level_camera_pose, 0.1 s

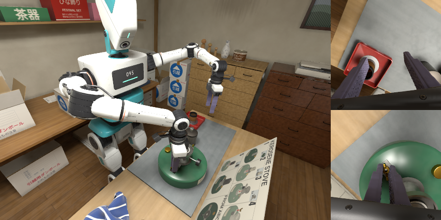R 66 585 445, 0 100 0, -14 0 99, 13. L 300 500 826, 0 100 0, 4 0 -100, 75. Base. Camera 682, 3 54 84, 100 -5 0
R517646361500600500486500599013 L575625456500600500504500400075 B500500500

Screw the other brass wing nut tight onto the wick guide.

R516647361500600500486500599034 L575625456500600500504500400042
